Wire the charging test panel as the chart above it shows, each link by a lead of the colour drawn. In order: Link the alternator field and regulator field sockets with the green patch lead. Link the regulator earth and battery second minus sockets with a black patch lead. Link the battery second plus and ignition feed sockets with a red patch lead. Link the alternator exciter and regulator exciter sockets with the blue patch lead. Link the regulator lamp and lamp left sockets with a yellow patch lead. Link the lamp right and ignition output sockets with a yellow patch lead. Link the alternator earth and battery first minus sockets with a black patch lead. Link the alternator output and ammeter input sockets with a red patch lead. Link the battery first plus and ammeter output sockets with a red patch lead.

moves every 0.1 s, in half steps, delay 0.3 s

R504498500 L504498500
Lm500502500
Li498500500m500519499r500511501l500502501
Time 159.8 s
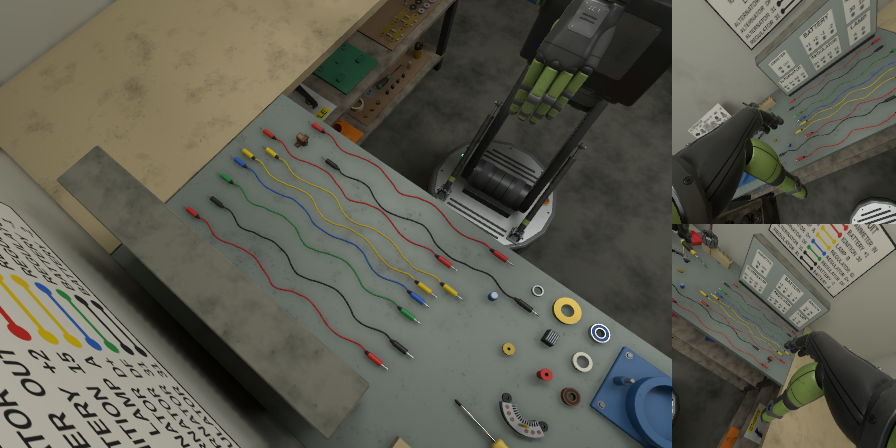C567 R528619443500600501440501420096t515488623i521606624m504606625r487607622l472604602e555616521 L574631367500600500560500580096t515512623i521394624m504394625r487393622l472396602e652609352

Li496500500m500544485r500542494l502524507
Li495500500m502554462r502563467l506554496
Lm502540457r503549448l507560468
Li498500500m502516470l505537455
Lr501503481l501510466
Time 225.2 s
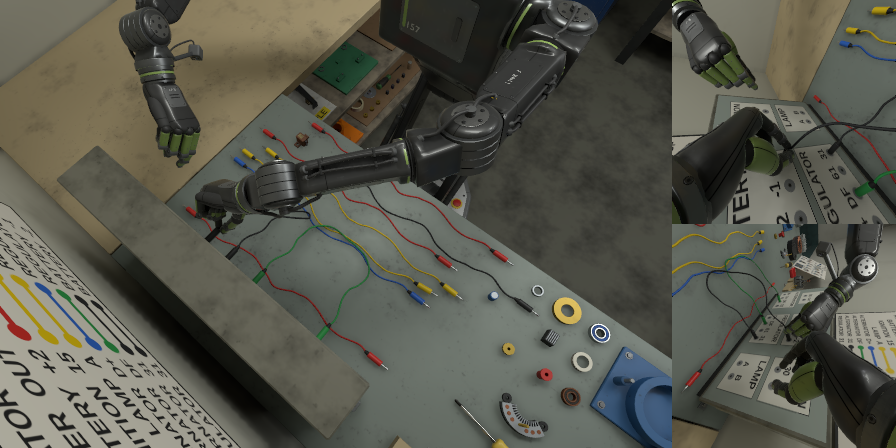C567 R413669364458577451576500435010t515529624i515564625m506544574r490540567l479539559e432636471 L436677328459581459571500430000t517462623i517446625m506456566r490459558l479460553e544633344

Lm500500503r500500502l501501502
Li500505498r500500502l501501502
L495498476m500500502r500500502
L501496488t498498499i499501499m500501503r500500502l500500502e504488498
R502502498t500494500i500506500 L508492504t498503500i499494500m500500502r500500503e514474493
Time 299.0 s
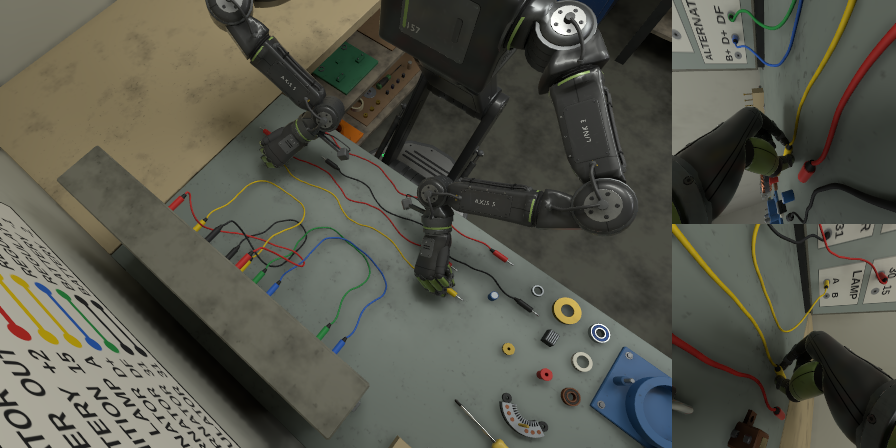C567 R448728400450576541435499424001t514537623i516560624m507544567r490540559l479540553e440648440 L552727308556567450566501575004t514466625i515438626m506457574r490459566l479461559e605660327

Lt502491497i502510497m500500498r500500498l500499499
Lt502489496i502514495m500500497r500500497l501500497
Rm500500499r500502499l500501500 Lm500500497l501500497
Lm500500497r500500497l501500497
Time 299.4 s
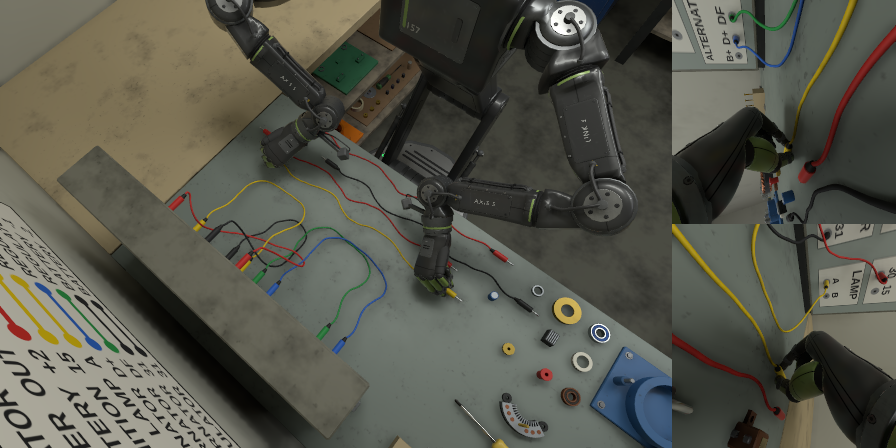C567 R448728399450576541435499424001t514537623i516560624m507545564r490541557l479541551e440648440 L552727308555566450566502575000t514463625i515439627m506457574r490459566l479461559e605660327

Lm500500497r500500497
Lm500500497l500500498
Rt501504499 Lm500500497r500500497l500500498
Rt500502500i500497500
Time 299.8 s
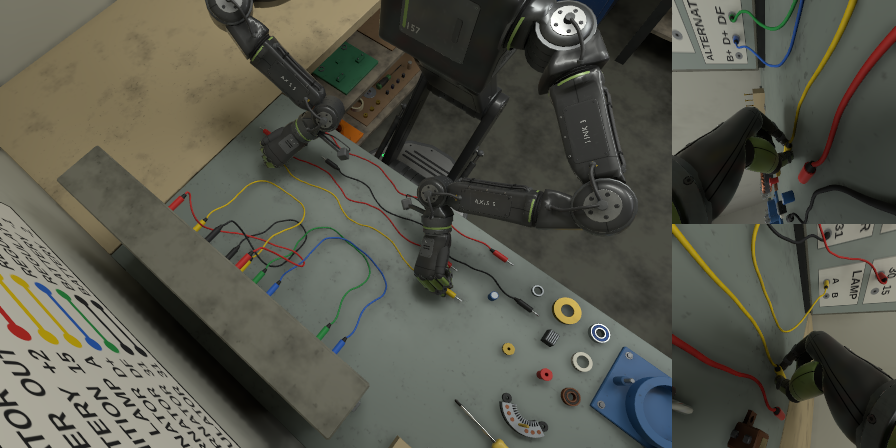C567 R448728399450576541435498424001t514537623i516560624m507545563r490543556l478542551e440648440 L552727308555566450566502575000t514462624i515439626m506456570r490459562l479461556e605660327

Rt500499500i500501500 Lm500500497r500499497l500499498
Rt500497500i500503500
Lm500500497l500499498
Lm500500497r500499499l500499499
hold
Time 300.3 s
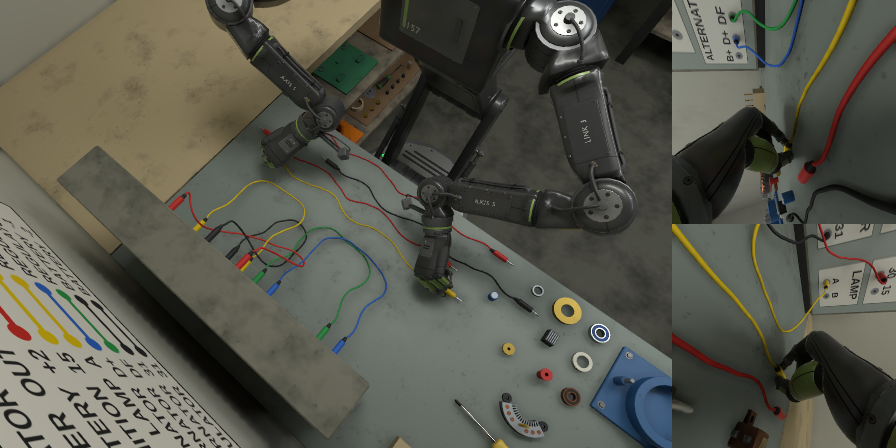C567 R449728400450576541435499424002t514536623i516560625m507545562r490543556l478542551e440648440 L552727308555567450566502575000t514462624i515439626m506456567r490459558l479460553e605660327

Ri500502501
Rt501498502i499503502m500498509r500498507l501498506 Li502515495m500499499r499499499l500499499
Rt501500502i500501502m499498512r500497510l501497509
Rt501501501i500500501
